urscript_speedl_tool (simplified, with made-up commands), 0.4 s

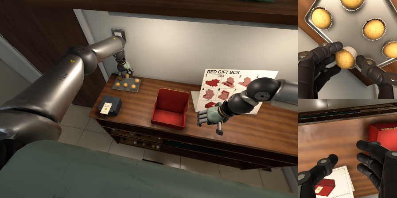R 306 572 245, -12 99 11, -97 -14 20, 31, tips 0 -25 145, 23 24 147, 0 24 147, -23 24 147. L -179 626 669, 4 98 18, -84 13 -52, 32, tips 0 23 144, 23 -17 146, 0 -27 147, -23 -18 146. Base. Head 11 55. Camera 705, 0 82 57, 100 0 0

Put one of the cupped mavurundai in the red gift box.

right: speedl(in_tool([-0.001, -0.001, 0.000, 0.00, 0.00, 0.00]), a=5)
right: rq_move(192)
right: set_thumb([0.000, 0.000, 0.000])
right: set_index([0.000, 0.000, 0.000])
right: set_middle([0.000, 0.000, 0.000])
right: set_ring([0.000, 0.000, 0.000])
left: speedl(in_tool([0.005, 0.002, -0.002, 0.01, 0.01, 0.01]), a=5)
left: rq_move(220)
left: set_thumb([0.000, 0.000, 0.000])
left: set_index([0.000, 0.000, 0.000])
left: set_middle([0.000, 0.000, 0.000])
left: set_ring([0.000, 0.000, 0.000])
set_base([0.000, 0.000, 0.000])
set_head([0.00, 0.00])
